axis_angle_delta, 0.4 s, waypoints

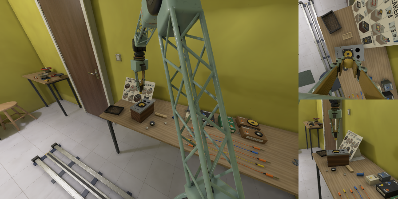R 841 -82 329, 0 1 -100, 26 -97 -1, 30. Base. Head -24 32. Camera 62 174 722, 77 -34 -54, -40 -92 0

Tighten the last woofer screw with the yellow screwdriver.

position: -0.6 -1.3 0.0; rotation: -0.01 0.00 1.00 35.8; gripper: 2.2
base: 0.0 0.0 0.0
